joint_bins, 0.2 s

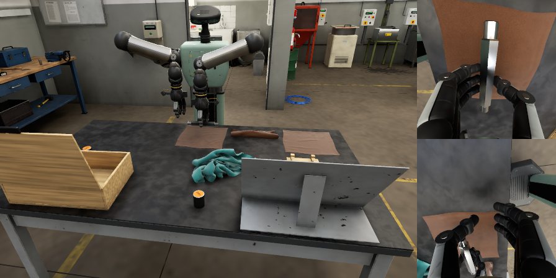R joints 120 35 -112 133 -70 15 13, 391 -139 95, 0 1 -100, -99 12 0, 28, tips 0 -24 145, 23 21 146, 0 22 146, -23 21 146. L joints 113 10 -111 106 -68 14 -2, 476 1 74, 7 0 -100, 99 -11 7, 18, tips 0 19 144, 23 -17 146, 0 -17 146, -23 -17 146. Torso joints 690. Base. Camera 1799 142 666, -88 -7 -46, -7 100 -3

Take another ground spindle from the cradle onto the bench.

128 128 128 128 128 128 128 57 128 128 128 128 128 128 128 128 128 128 128 128 120 127 123 127 132 118 127 6 128 128 128 128 128 128 128 128 128 128 128 128 128 128 128 128
